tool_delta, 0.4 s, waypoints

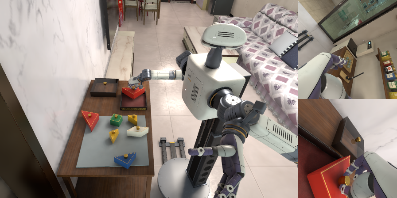R -83 950 1308, 1 94 34, -98 -7 20, 7, tips 15 31 124, 17 61 125, 6 44 70, -10 38 59, -21 39 56. L 150 412 234, -92 7 -39, -39 -36 85, 96, tips 15 12 123, 21 -106 124, 4 -106 125, -13 -107 122, -28 -104 102. Base. Camera 1048, 3 63 78, 100 -5 0

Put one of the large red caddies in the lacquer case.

R504500517500500500493t503529488i503472487m500500500r500500499l501500500 L500500500 B500500500
